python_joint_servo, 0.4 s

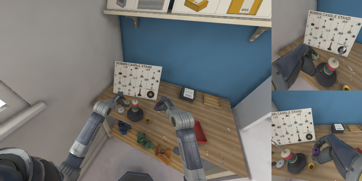R joints 7 7 -21 117 -2 -71 60, 502 -92 194, 34 55 -76, 85 -52 0, 26, tips 15 26 125, 24 66 125, 6 69 125, -10 43 56, -22 41 51. L joints 50 20 -65 104 12 -60 63, 547 120 157, 31 -57 -76, -88 -48 0, 32, tips 15 -14 124, 15 -79 125, 7 -43 74, -10 -41 65, -22 -39 59. Torso joints 601. Base. Camera 113 8 706, 71 7 -70, 10 -100 0
right.servo_j([0.130, 0.126, -0.368, 2.038, -0.037, -1.245, 1.045])
right.gripper.move(0.026)
right.move_thumb(0.015, 0.026, 0.125)
right.move_index(0.024, 0.066, 0.125)
right.move_middle(0.006, 0.069, 0.125)
right.move_ring(-0.010, 0.043, 0.056)
right.move_little(-0.022, 0.041, 0.051)
left.servo_j([0.878, 0.347, -1.129, 1.821, 0.205, -1.049, 1.108])
left.gripper.move(0.032)
left.move_thumb(0.015, -0.014, 0.124)
left.move_index(0.015, -0.079, 0.125)
left.move_middle(0.007, -0.043, 0.074)
left.move_ring(-0.010, -0.041, 0.065)
left.move_little(-0.022, -0.039, 0.059)
torso.move(0.601)
base.move(0.000, 0.000, 0.000)

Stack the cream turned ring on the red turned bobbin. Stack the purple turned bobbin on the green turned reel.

right.servo_j([0.130, 0.124, -0.368, 2.039, -0.038, -1.243, 1.045])
right.gripper.move(0.011)
right.move_thumb(0.016, 0.034, 0.123)
right.move_index(0.023, 0.062, 0.124)
right.move_middle(0.006, 0.065, 0.124)
right.move_little(-0.021, 0.041, 0.052)
left.servo_j([0.776, 0.513, -1.080, 1.432, 0.352, -0.771, 1.074])
left.move_index(0.015, -0.080, 0.125)
left.move_middle(0.007, -0.044, 0.074)
left.move_ring(-0.010, -0.040, 0.065)
left.move_little(-0.021, -0.040, 0.060)
